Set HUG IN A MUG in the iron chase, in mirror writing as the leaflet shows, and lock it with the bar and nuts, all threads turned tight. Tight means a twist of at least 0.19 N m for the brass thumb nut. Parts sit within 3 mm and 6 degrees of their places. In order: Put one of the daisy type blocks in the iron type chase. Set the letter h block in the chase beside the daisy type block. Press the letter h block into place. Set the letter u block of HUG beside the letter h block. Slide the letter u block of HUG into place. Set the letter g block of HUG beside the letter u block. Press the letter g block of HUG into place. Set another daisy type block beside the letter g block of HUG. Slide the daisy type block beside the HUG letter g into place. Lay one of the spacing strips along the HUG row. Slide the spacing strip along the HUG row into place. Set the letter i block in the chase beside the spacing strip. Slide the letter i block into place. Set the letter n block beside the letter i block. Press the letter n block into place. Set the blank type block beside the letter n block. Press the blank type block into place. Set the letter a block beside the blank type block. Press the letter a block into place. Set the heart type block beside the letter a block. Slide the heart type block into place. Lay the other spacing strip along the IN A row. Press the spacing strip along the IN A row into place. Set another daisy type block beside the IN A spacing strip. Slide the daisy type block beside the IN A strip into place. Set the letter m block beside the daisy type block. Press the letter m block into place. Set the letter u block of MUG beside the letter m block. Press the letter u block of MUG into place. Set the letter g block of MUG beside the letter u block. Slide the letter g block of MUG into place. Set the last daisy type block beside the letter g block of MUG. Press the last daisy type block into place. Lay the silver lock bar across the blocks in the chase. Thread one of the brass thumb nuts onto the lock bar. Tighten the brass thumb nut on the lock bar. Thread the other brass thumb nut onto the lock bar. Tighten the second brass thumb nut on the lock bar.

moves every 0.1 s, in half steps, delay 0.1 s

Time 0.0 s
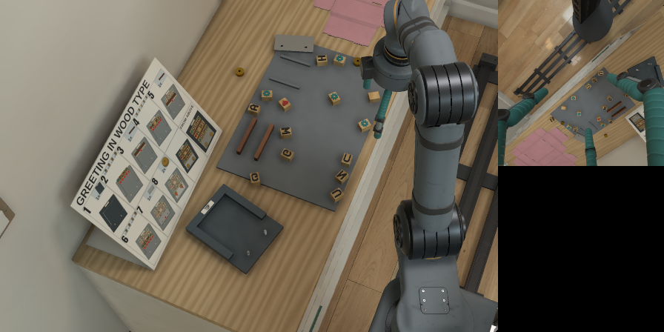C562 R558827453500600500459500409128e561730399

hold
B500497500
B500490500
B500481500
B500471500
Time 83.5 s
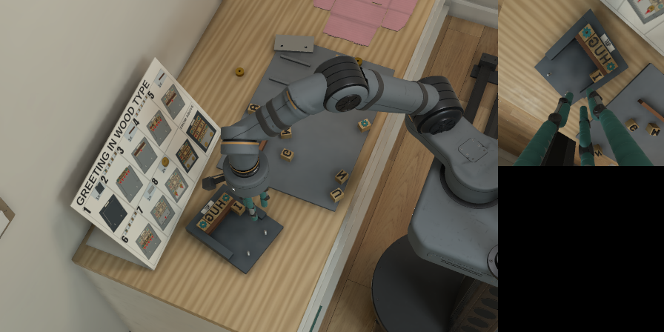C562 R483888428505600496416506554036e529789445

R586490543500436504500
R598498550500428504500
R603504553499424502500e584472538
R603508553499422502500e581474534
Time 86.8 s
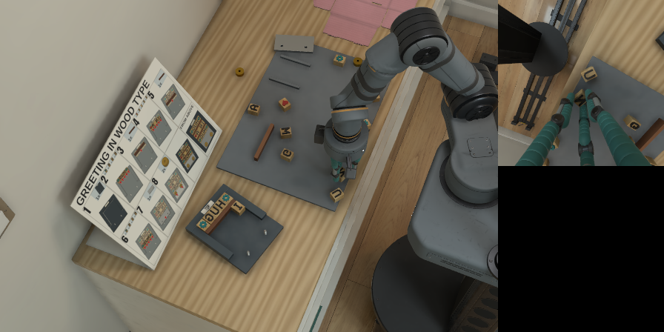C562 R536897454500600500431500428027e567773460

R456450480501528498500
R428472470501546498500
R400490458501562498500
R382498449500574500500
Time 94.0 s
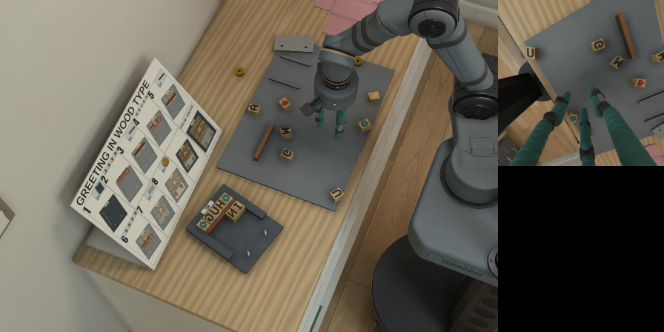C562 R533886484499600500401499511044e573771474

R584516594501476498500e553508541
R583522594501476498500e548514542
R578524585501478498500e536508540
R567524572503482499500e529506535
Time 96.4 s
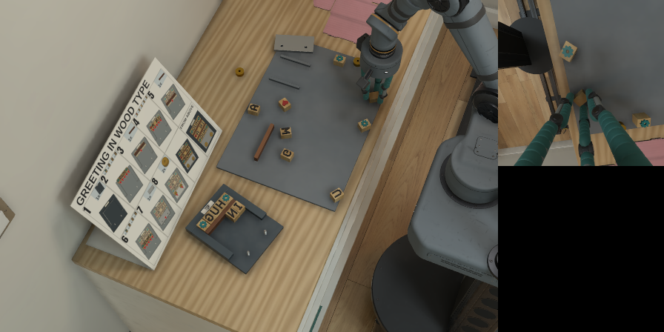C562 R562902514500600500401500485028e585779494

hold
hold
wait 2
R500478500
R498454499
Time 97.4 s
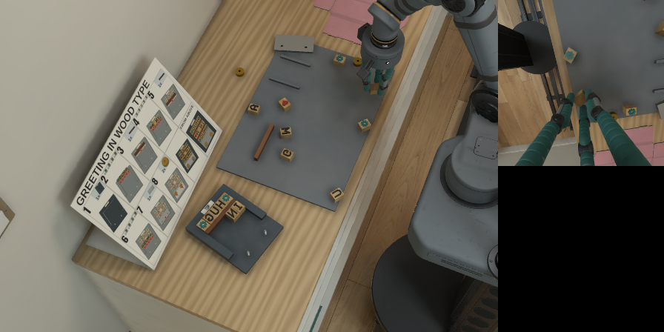C562 R560890513499600501401499486026e591772487

R432488434499516497500
R419496421500518500500
R414500414500520500500
R414500414499522502500e445510467
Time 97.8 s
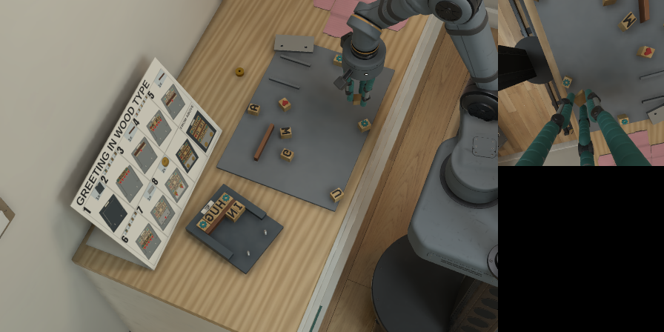C562 R546886499500600501400500498027e584770481

R413500415499522502500e445516467
R414500414497522501500e438512467
R412500413497522501500e435514465
R411500414499522502500
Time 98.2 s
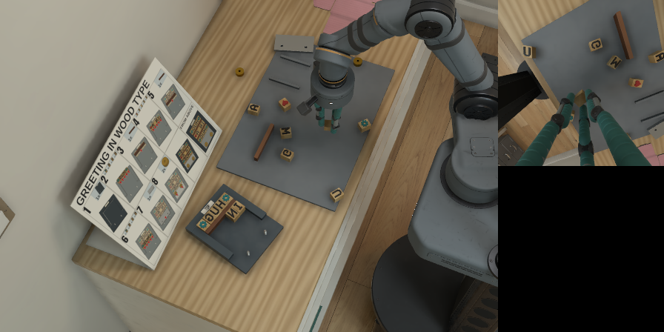C562 R527885480501600500401501514026e570773473

R416500415499522502500
R416500415499520502500
R413500415499520502500
R411502414499522502500
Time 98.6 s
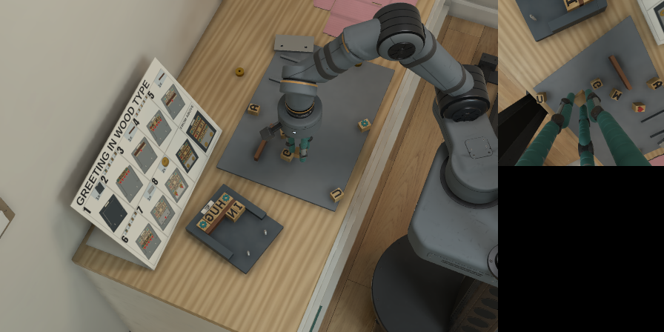C562 R508885461501600500405501531026e554777464

R413504415499522502500
R413508415501522503500
R413516415501520503500
R415522416501520503500
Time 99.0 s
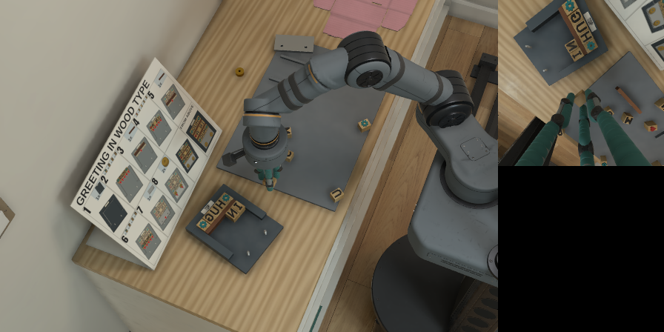C562 R488886443501600500412501547027e538784453

R422524424499518502500
R434522435499516502500
R453516456500512504500
R471510474500506504500
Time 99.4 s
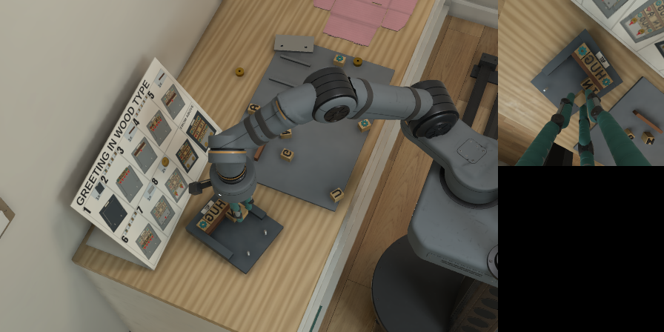C562 R471891426502600500419501559026e522794440

R487504491499502502500
hold
hold
R502500501
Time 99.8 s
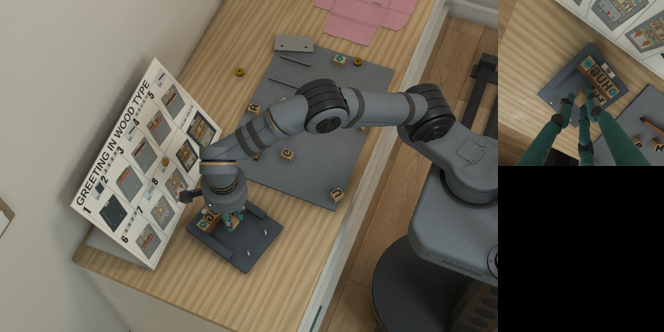C562 R467893422500600500421500561027e519796437

hold
hold
R500514500500502500500
R500526500500504500500e499518502
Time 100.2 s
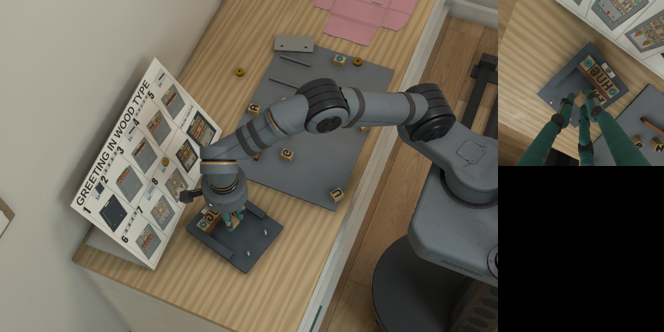C562 R467893422500600500421500561026e519796438

R498532499
R498530499
R502524501
R503516504
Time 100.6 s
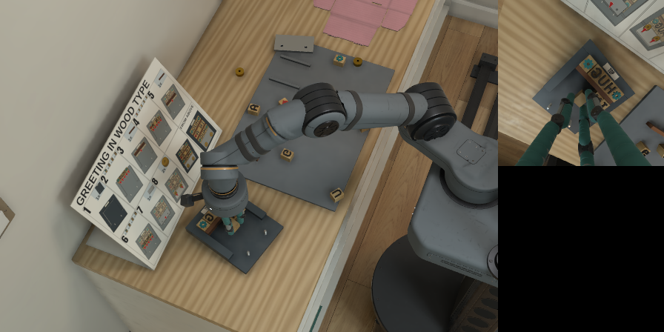C562 R467899422500600500422500563027e518800437

R502508505
hold
hold
hold
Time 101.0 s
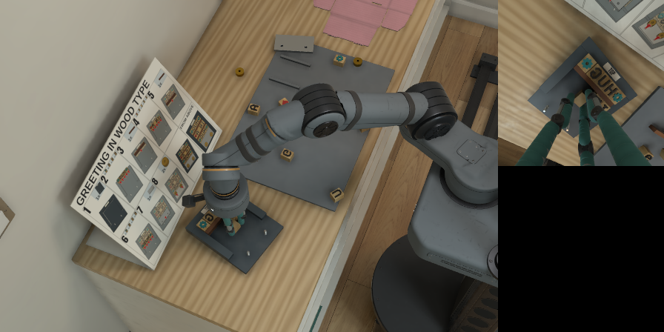C562 R467901423500600500422500563026e518801438

R500500500500500500510
R500500500500502500505
hold
hold
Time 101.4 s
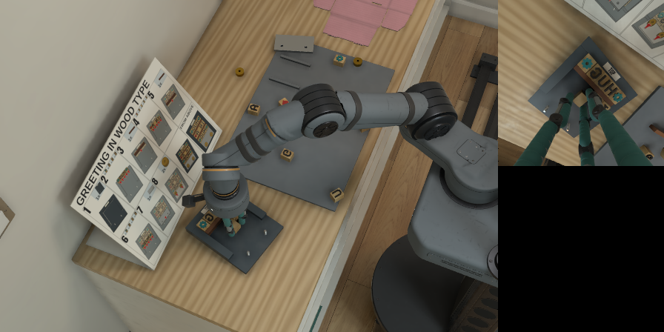C562 R467901423500600500423500563032e518801438

R500494500500498500500
R500480500500496500500
R506476496
R518480487500498500500
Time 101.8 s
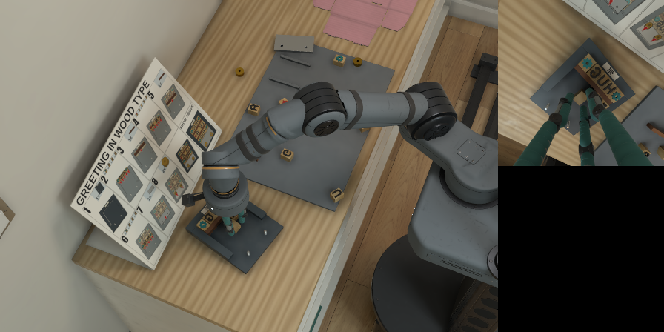C562 R467899423500600500421500562032e518800438

R531490475
R539498464
R537508467
R524518479
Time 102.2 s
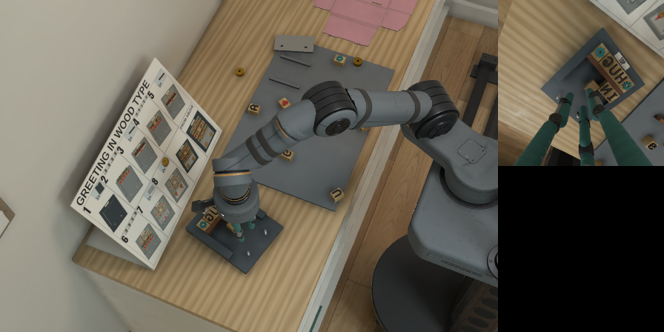C562 R474897417500600500421500561032e523796436

R512522490
R501520498
R495512506
R487504513
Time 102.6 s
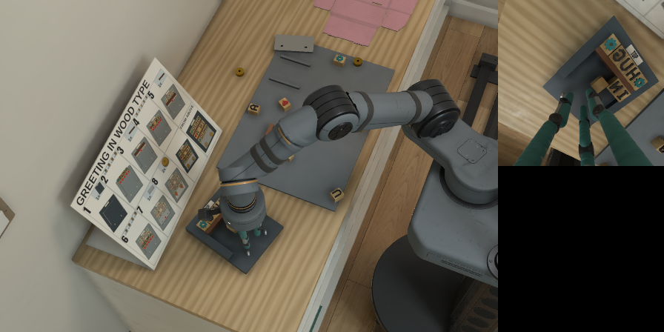C562 R476901415500600500421500561032e523797434

R481500515
R479500514
R485500512
R492500507
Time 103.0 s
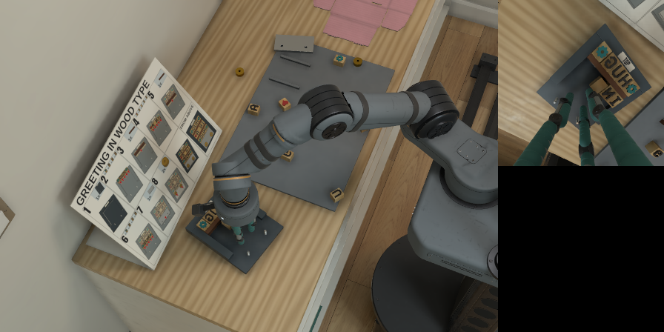C562 R472902418500600500421500561032e521799435

hold
R504500497
R507500495
hold
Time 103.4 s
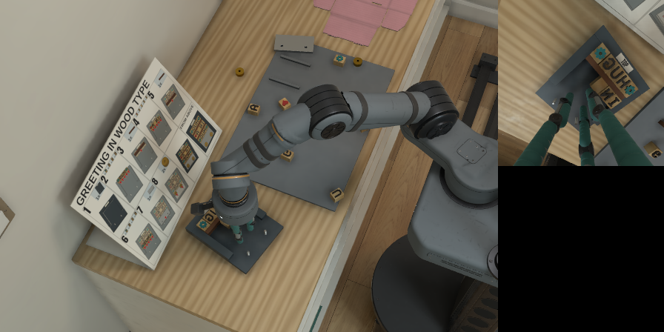C562 R472902418500600500421500561032e521799436

R501500498
hold
hold
R500478500
R499454502
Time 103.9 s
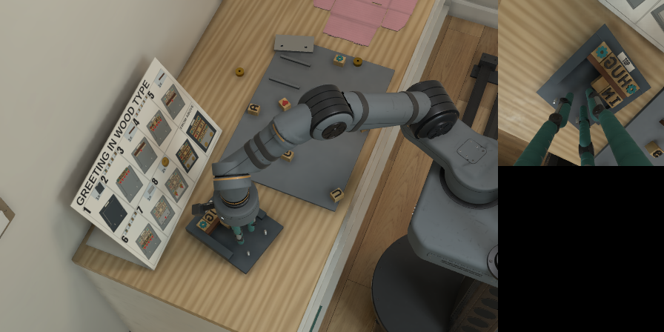C562 R473901418500600500421500561032e521799435

R501438507
R502436519500498500512
R504452545500496500500
R505472570501494498500
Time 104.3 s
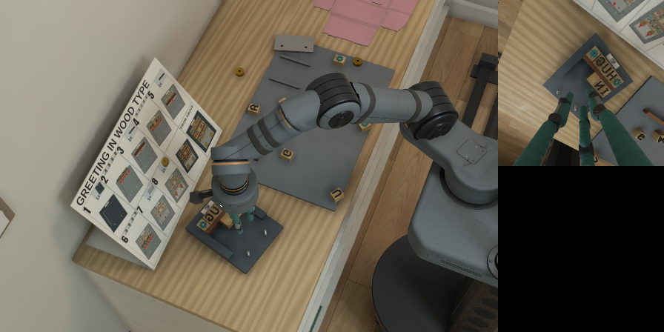C562 R473888421499600500420500560036e524792438

R507488596501492498500
R509498610500490500500
R510500617500488500500
R509500619500488500500e515500568
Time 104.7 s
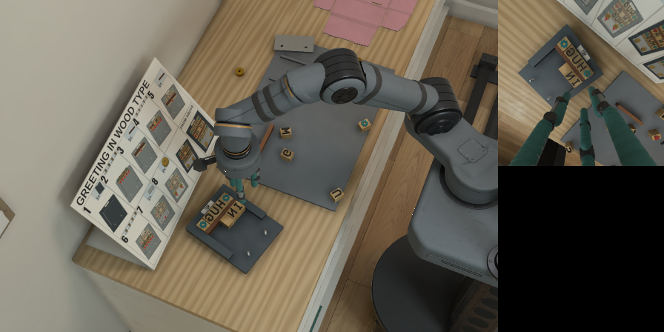C562 R475886443499600500416500555044e528788449

R508502616500488500500e513506567
R510502617501488498500e510508564
R509502619502490501500
R509508619502490501500
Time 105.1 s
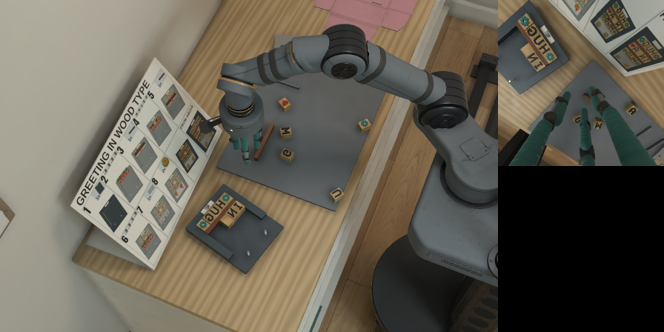C562 R477886469500600500412500547044e531789464

R509516619500488500500
R508522616500488500500
R509526606502490501500
R507524589502492501500
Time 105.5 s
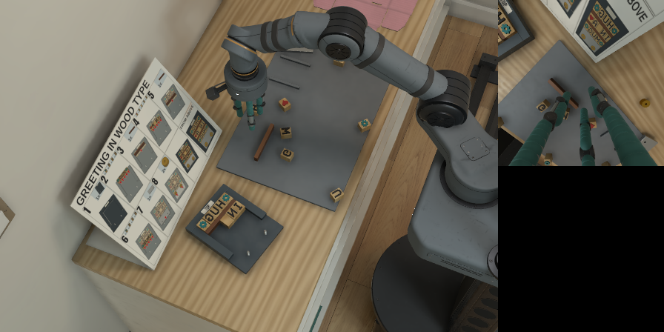C562 R480890495500600499408501539044e532793478

R504518563502494501500
R501510538
R500504518
hold
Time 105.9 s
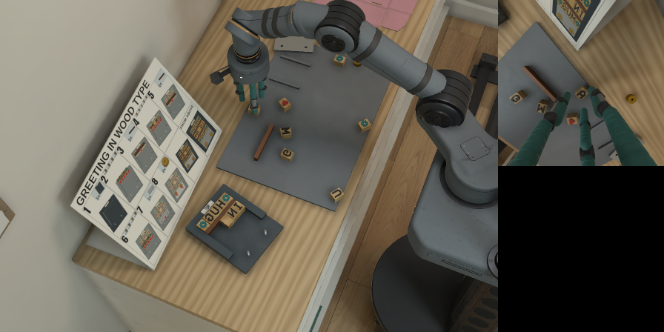C562 R481893507500600499407500536044e531797486

hold
hold
R500512500
R502524501
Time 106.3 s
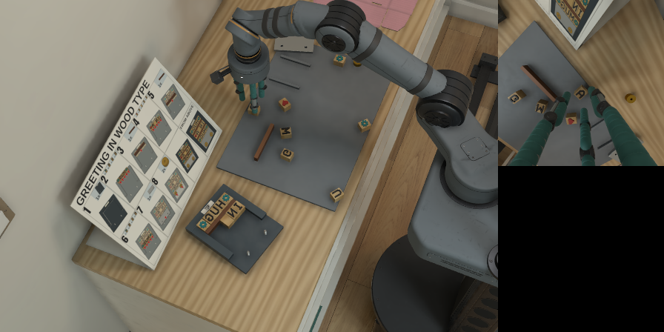C562 R481893507500600500407500536044e531797487

R502532501500498500500
R500534500500498500492
R500528500
R500516500
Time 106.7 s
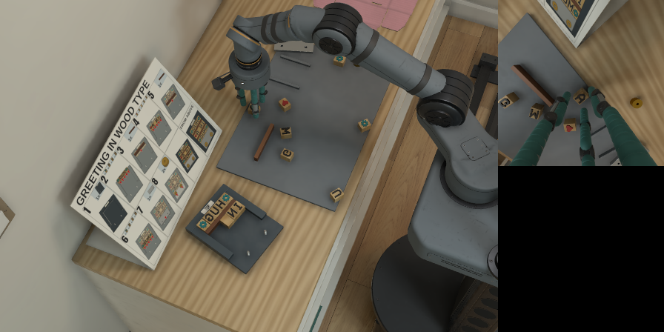C562 R481900507500600500406500535041e530800487

R500506500
hold
hold
R500500500500500500485
hold
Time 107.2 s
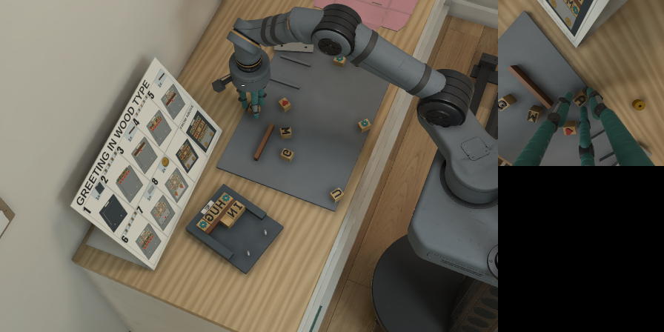C562 R481902507500600500406500535036e530801487

hold
hold
hold
hold
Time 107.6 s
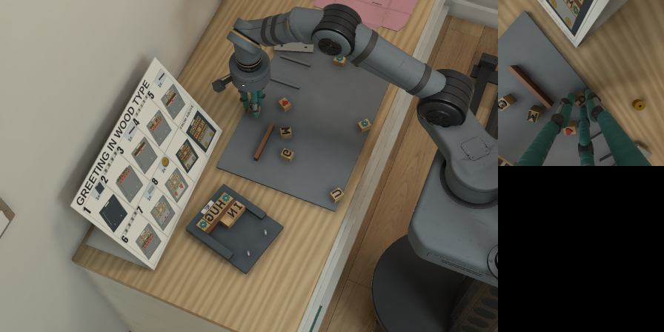C562 R481902507500600500406500535027e530801487

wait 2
R500478500
R500454500
R499438493500502500500
R497434480
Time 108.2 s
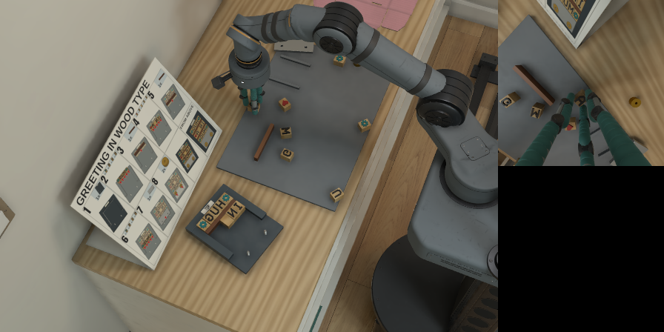C562 R481897507500600500406500535027e531799487

R492450458501504498500e505478473
R487470433501506498500
R482488408500508500500
R478498388498510499500
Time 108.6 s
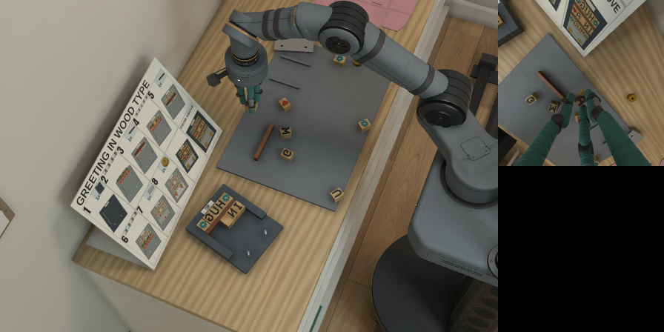C562 R479886499500600501408500538027e532793481

R478500379498512499500
R478500379498512499500
R479500382500512500500
R477502381500510500500
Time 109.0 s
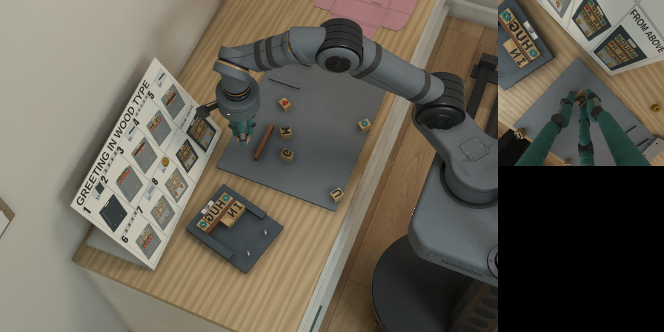C562 R474885473500600500411500546027e529790467

R478504379498510499500e479510435
R478508379498512499500e477516435
R479516382500512500500e474520431
R478522384499510502500e470524431
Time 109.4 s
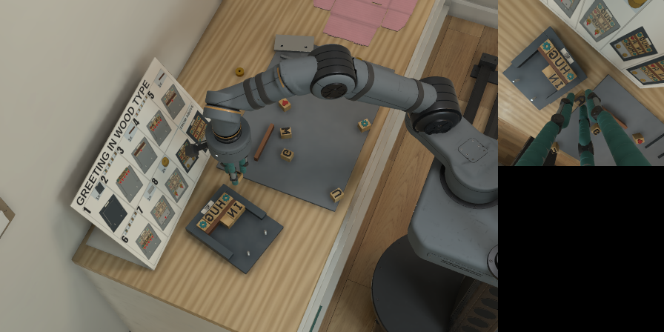C562 R469886446501600500416500554027e524792452

R480524393499510502500e476524436
R483524410499508502500
R487518437499506502500
R492510462
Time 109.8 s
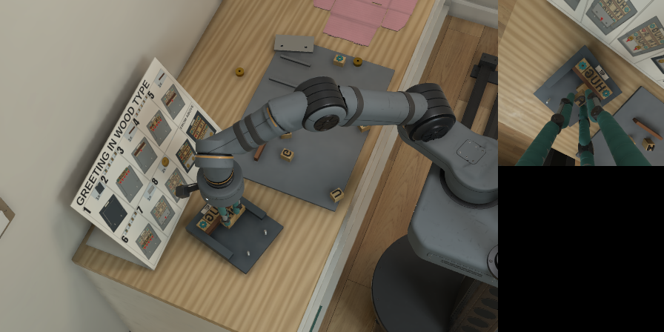C562 R465891423500600500420500560027e518798438

R497504485497502501500
hold
R499500502500500500500
hold
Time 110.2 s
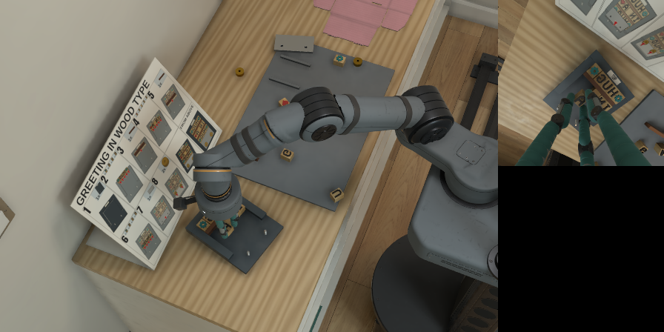C562 R464893418500600499421500562027e516799435

hold
R501510498
R501520498500502500500
R500528500
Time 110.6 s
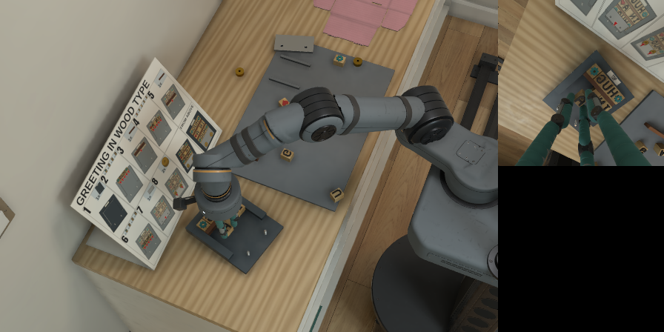C562 R464894418500600500421500561027e516800434

R500530500
R501524503
R500514504
R500506504
